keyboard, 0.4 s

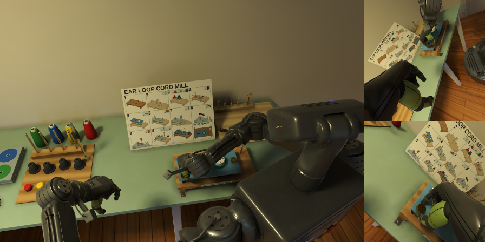R -18 912 597, -1 100 0, -34 -1 94, 12, tips 12 29 124, 17 67 126, 7 45 63, -10 43 56, -22 42 51. L -253 774 404, 1 100 0, -61 0 -79, 25, tips 15 -19 125, 15 -74 125, 7 -44 74, -10 -41 66, -21 -39 60. Base. Camera 1770, -2 71 70, 100 3 0

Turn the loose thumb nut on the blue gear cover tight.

R> z7 thumb 2 -3 1 index -2 3 -1 middle -1 0 8 ring 0 -1 7 little 0 -2 6 L> x1
